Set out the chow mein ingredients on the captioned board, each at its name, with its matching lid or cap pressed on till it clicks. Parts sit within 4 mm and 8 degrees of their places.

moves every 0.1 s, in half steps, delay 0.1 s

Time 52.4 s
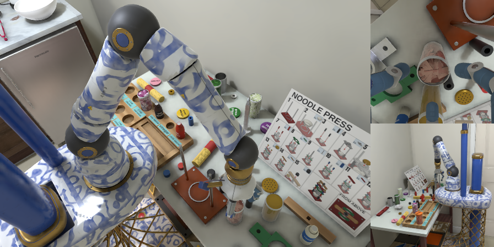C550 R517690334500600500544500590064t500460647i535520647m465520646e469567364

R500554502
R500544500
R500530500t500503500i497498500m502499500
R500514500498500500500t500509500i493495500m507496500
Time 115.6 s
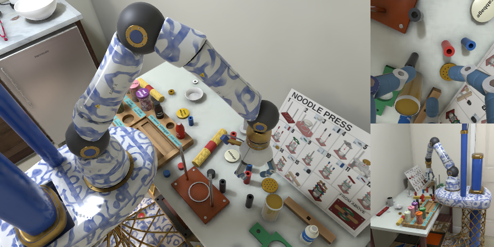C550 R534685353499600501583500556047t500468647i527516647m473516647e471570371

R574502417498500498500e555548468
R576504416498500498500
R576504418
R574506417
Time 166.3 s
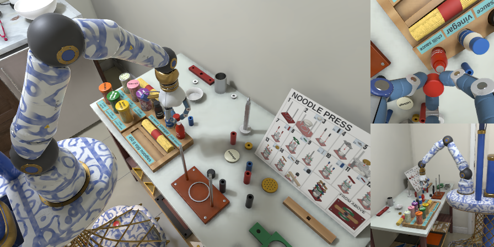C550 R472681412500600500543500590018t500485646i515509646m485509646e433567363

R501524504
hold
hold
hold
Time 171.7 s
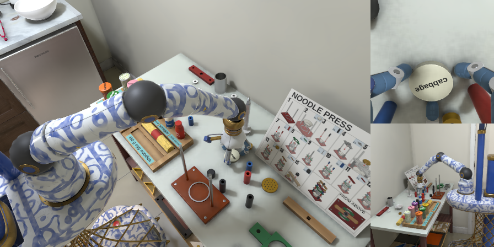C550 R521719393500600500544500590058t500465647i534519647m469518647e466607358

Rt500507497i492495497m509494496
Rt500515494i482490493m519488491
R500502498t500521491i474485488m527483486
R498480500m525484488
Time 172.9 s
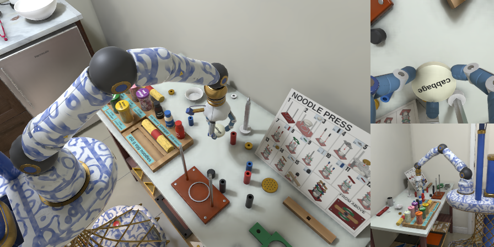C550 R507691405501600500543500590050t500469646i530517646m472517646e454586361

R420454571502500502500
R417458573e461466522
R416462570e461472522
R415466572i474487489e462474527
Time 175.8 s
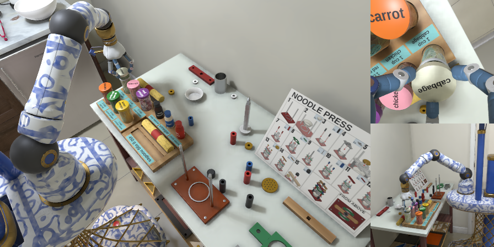C550 R407685488500600500544500590050t500469646i530518646m472517646e414589414

R504518501
R502516498
R500516498
R500518500
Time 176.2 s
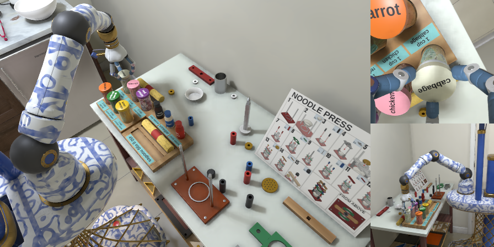C550 R408688488500600500544500590050t500469646i530518646m472517646e414590415

R500518500
R502518500
R500516498
R500520498
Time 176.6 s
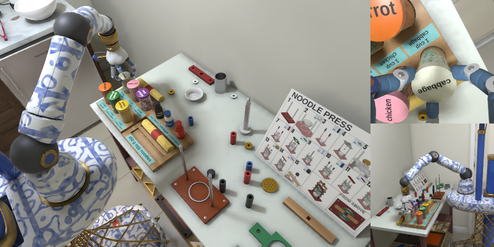C550 R408691488500600500544500590050t500469646i530518646m472517646e414592416

R502518500
Ri476485490m525485488
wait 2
R500508498t500510497i487493496m513492496
R500502498t500501500i499500500m500500501
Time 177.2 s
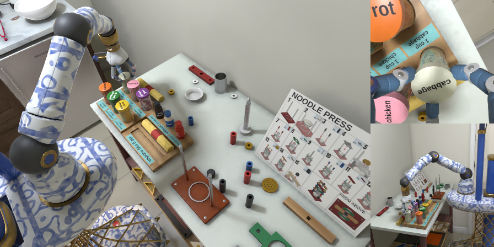C550 R408692488500600501544499590049t500469646i530517646m472516646e414592416

R502500500t500499500i500501500m499500500
R502496500t500499500i501501500m499500500
R506480501500504500500t500498500i501501500m499500500
R514458503500510500500t500498500i502501500m498501500
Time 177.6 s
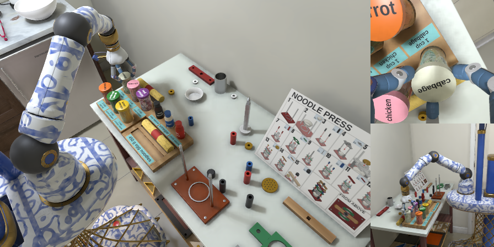C550 R408691488500600500544500590054t500467646i532518646m470518646e414592415

R539448510500520500500t500493500i505503500m495503500
R566456516500528500500i503502500
R583484521500532500500
R585514522500532500500t500500501i499499500m500499500
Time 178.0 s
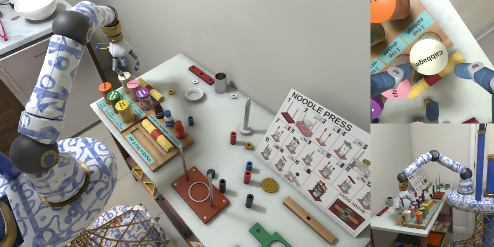C550 R416682490500600500555500583063t500461646i535521646m466520647e416590414

R568552516500530500500m501499500
R547576512500526498500t500501500
R527576506500518498500
R512558502502510498500
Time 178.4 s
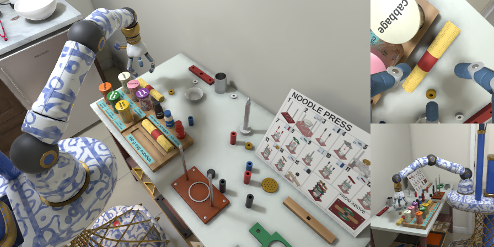C550 R431691494500600499572501569063t500461647i535520646m466520647e420601418

R502532500
R498512500
R498502500500500500500
hold
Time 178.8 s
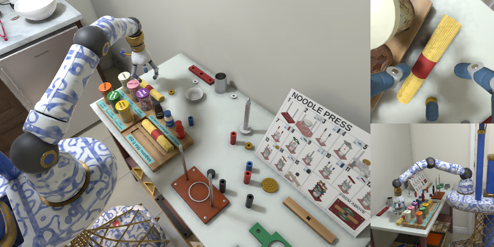C550 R432699494500600500575500566063t500461646i535520646m466519647e421605420

hold
R506504501
R511510504500502500500
R511516504
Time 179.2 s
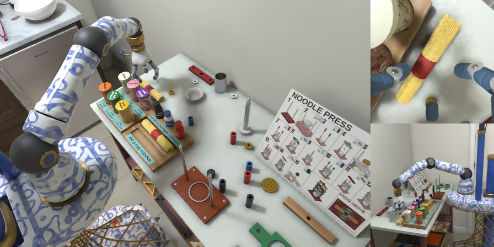C550 R433700494500600500576500566063t500461646i535520646m466519647e421605420

R508522502
R502532500
R502536500
R500540500
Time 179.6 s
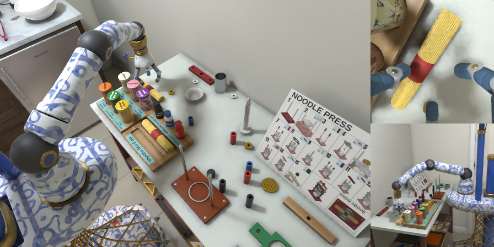C550 R434706495500600500576500565063t500461646i535520646m466519647e422609421

R500538500
R498532500
R500526500
R502516502
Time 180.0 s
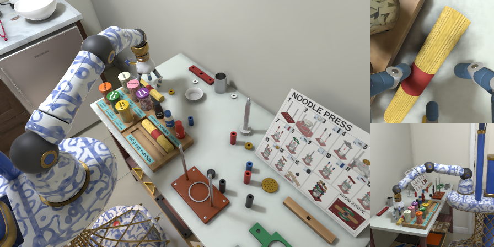C550 R434713495500600500576500565063t500461646i535520646m466519647e422614423

R504508503
R502508502
R500512500
R498514498
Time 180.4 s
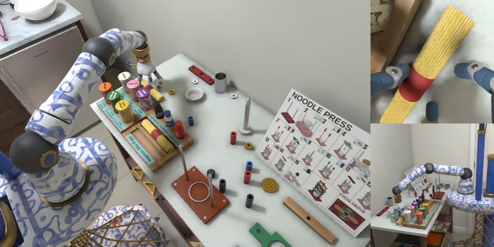C550 R434715495500600500576500565063t500460646i535520646m466519647e422616424

R498510498t500499501i498499501m502499500
R498506498t500499500i493496500m507496500
Ri490494500m510494500
Ri490494500m510494500
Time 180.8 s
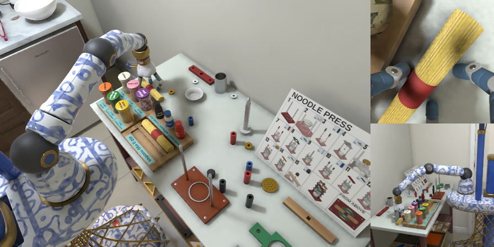C550 R434718495500600500576500565058t500459647i531518647m470517647e422617424

Rt500504499i498499499m502499499
Rt500511498i494497497m506496497
Rt500504500i497499500m502499500
Rt500498501i498499501
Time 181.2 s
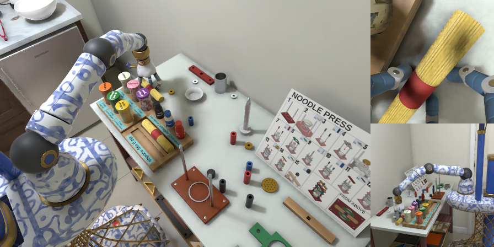C550 R434718495500600500576500565044t500465646i524514645m477513645e422617424

hold
Rt500504500i497497499m503498499
Rt500512497i490494495m511494495
Rt500518495i483490491m517490491
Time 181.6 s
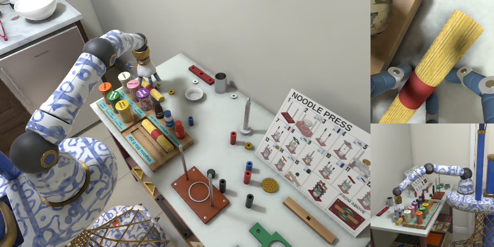C550 R434718495500600500576500565042t500464647i522513646m479512646e422617424

Rm515491492
Rt500516495i487490493m513491493
Rt500516495i491491496m511490495
Rm510490495
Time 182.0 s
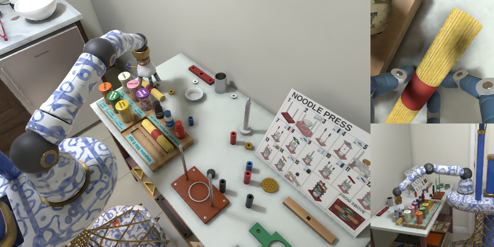C550 R434718495500600500576500565031t500467646i515511643m485511643e422617424

Rt500516495i492491496
Rm510489494
hold
hold
Ri492491495m509488493
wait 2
R500476500t500517494i492490495m508487493
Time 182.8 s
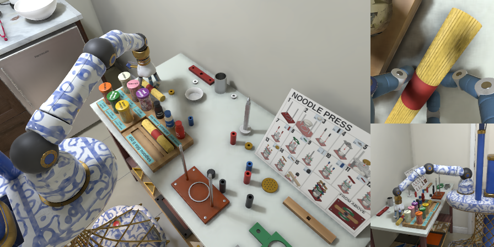C550 R434718495500600500576500565031t500467646i516511644m485510644e422617424

R500450500e506472489
R500422498
R501404496t500516495i494491496m508487494
R500392492
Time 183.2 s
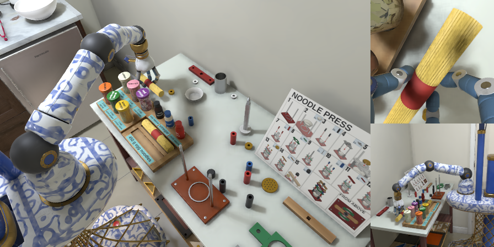C550 R434706495500600500576500565031t500466646i515510644m485509644e422612422

R500396482
R501408464500502500500
R502424443
R503444419
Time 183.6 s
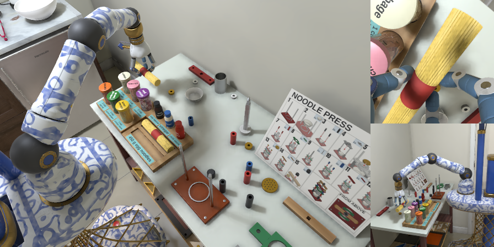C550 R434686490501600501576499565031t500466647i515510644m485509644e422597415

R504462403498502502500t500517494i495491497
R504480393
R503492386
R502496384i496491497m507487494
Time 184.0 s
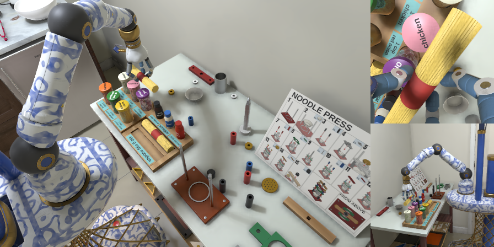C550 R435680469501600501577499564031t500466647i516510644m485509644e422579401

R501496386e495448425
R503496388498502502500
R503496386
R503498386
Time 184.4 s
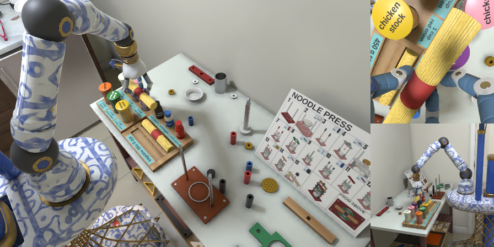C550 R436679445501600501577499564031t500466647i516510644m485509644e420567384

R502502390
R503514396
R503530409t500518494i497491497m506486494
R503552427
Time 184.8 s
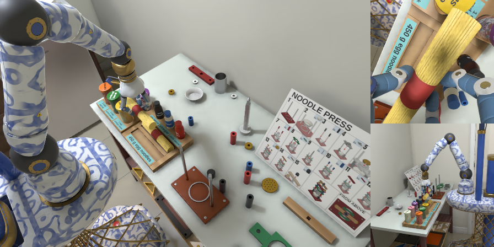C550 R436681423501600501577499564031t500466647i516510644m485509644e415560372

R501572447
R500588471
R500592488
R501578496
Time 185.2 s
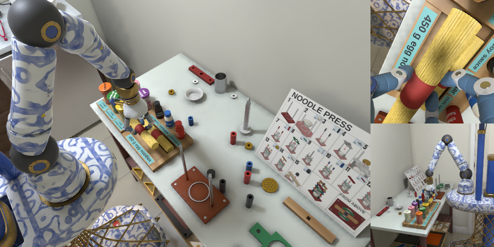C550 R437698414500600500577500564031t500466647i516510644m484508644e420563374

R500556498
R500528500i498491497m507487494
hold
hold
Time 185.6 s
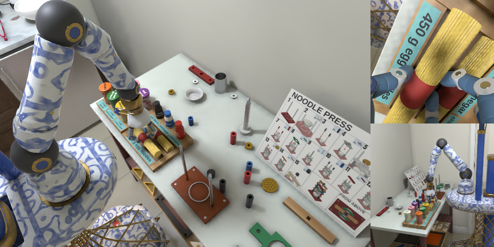C550 R437708413500600500577500564031t500466647i516509644m484508644e426570384

hold
R500498500t500518493i499491498
R500502500
R500506502498500500500
R500508502
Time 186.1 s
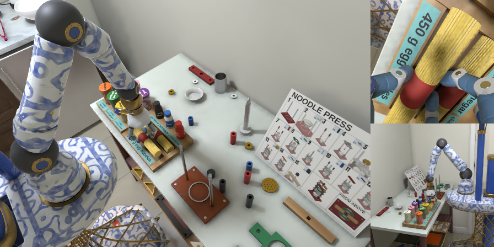C550 R437708413500600500577500564031t500465646i516509644m485508644e426570384

R500508500498500498500
R502510500
R500510500
R500508500
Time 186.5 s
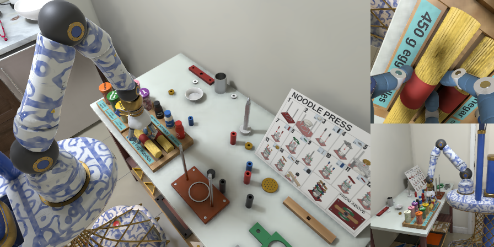C550 R437711414501600499577500564031t500465646i517509644m485508644e426572387

R500506500
R500508500
R500510500
R500508500
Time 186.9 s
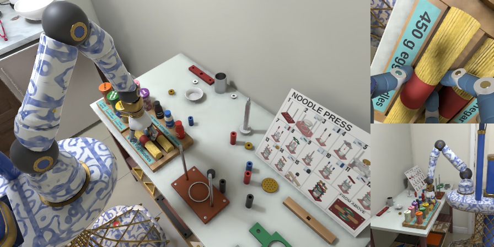C550 R437713414501600499577500564031t500465646i517509644m485508644e426573389

R500508500
R500508500
R500498500
hold
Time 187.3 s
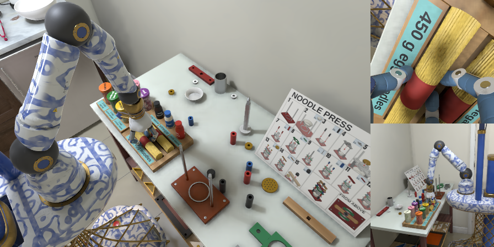C550 R437714414501600499577500564031t500466646i517509645m485509644e427574390

hold
hold
hold
hold
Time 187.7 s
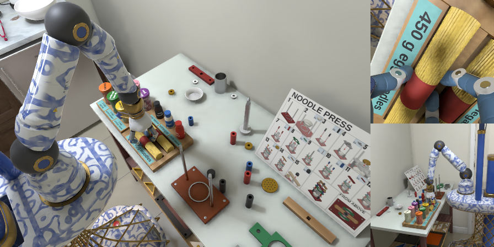C550 R437714414501600499577500564031t500465646i517509645m485509644e427574390

Rt500514496i498495498m504491496
Rt500505499i499498500m501497499
Rt500499500i501500500m499500500
R500500500t500499500i502500500m499500500
Rt500499500i502500500m498500500
Rt500498500i503501500m498500500
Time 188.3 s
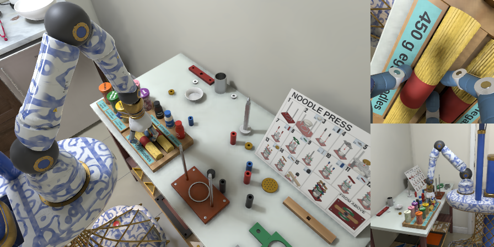C550 R437714414501600499577500564034t500463646i517510645m484510645e427574390

Rt500497500i504501500m497501500
Rt500497500i504501500m497500500
Rt500497500m497500500
Ri501500500m499500500
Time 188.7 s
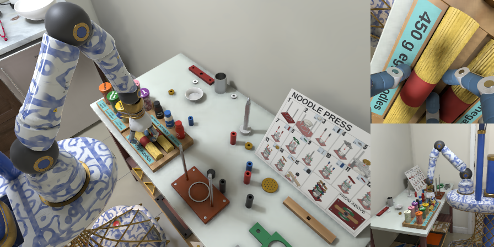C550 R437714414501600499577500564040t500461646i520512645m482511645e427574390

R500496500
R500480500
R500458500t500501500
R500434500t500503500i503502500m497502500
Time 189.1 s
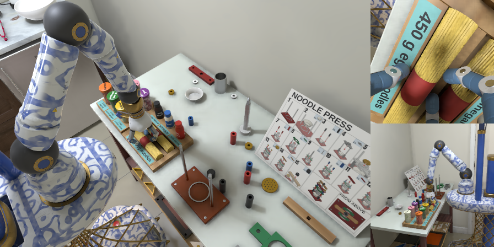C550 R437712414501600499577500564043t500459646i521512645m480511645e426573389

R498416500t500504500i507504501m491505501
R498414500500500502500t500504500i507505501m491505501
R498426500t500504500i506504501m493504501
R500460500m496502501
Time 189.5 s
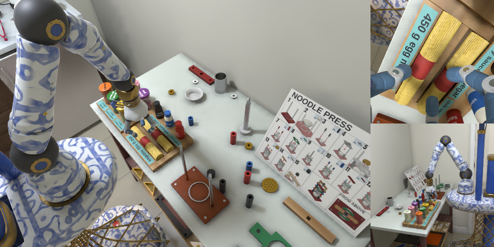C550 R437696414502600499577499564049t500463646i526515645m474515646e420563376

Rt500501501i502501501
R502502500
hold
R500500500
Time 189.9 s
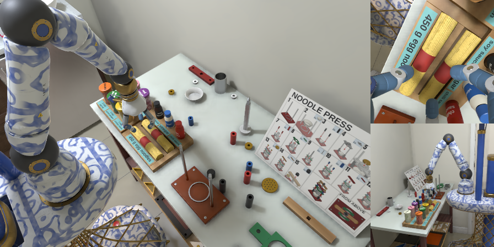C550 R437691414501600499577500564053t500465647i530517646m471517646e418561373

hold
hold
hold
hold
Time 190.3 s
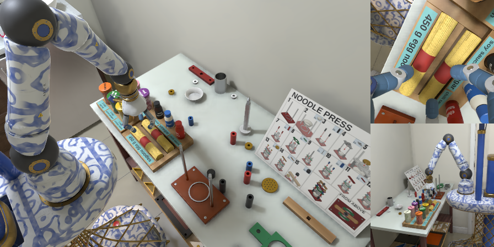C550 R437691414501600499577500564053t500465647i530517647m471517646e418561373

hold
hold
hold
hold
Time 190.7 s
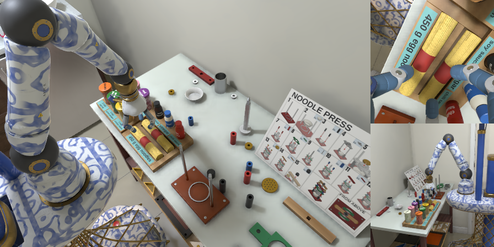C550 R437691414501600499577500564053t500465647i530517647m471517646e418561373

done
